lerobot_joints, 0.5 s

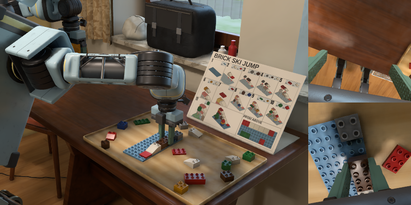R joints -39 108 42 108 88 -62 38, 437 -437 32, 1 -1 -100, -7 -100 1, 30. L joints 129 19 -85 106 102 -96 87, 430 32 245, 0 0 -100, 0 -100 0, 110. Torso joints 380. Base. Camera -590 -1145 711, 74 55 -39, 60 -80 2
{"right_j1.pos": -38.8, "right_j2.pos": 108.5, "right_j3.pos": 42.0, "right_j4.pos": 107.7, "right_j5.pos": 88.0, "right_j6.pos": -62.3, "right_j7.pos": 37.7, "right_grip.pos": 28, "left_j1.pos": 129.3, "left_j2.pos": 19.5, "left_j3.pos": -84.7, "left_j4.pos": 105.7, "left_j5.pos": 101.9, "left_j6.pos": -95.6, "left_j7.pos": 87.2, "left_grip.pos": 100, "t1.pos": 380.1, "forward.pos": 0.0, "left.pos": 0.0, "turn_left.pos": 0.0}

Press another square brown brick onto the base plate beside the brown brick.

{"right_j1.pos": -40.0, "right_j2.pos": 109.3, "right_j3.pos": 41.5, "right_j4.pos": 106.8, "right_j5.pos": 88.0, "right_j6.pos": -60.6, "right_j7.pos": 37.7, "right_grip.pos": 0, "left_j1.pos": 129.3, "left_j2.pos": 19.3, "left_j3.pos": -84.8, "left_j4.pos": 105.3, "left_j5.pos": 101.8, "left_j6.pos": -95.7, "left_j7.pos": 87.1, "left_grip.pos": 100, "t1.pos": 379.6, "forward.pos": 0.0, "left.pos": 0.0, "turn_left.pos": 0.0}
